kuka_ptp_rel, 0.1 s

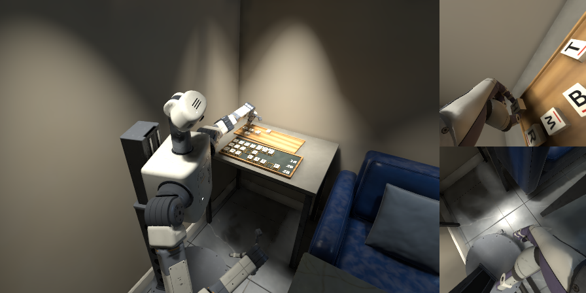R joints 15 29 -52 109 51 -84 54, 285 -30 623, -74 26 -62, 68 25 -69, 96, tips 15 -12 123, 21 106 124, 4 106 125, -13 107 122, -28 104 102. L joints -5 71 41 29 28 -45 -3, 174 994 810, -33 27 -91, -44 -89 -10, 12, tips 16 -27 124, 16 -65 125, 6 -44 71, -10 -40 63, -21 -39 57. Torso joints 594. Base. Camera 371 -682 1672, -21 81 -54, 97 24 -2

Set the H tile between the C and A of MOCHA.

L: PTP_REL {A1 -4.09, A2 -2.70, A3 3.26, A4 8.27, A5 -2.05, A6 -3.83, A7 2.86}
L: GRIP(0.0)
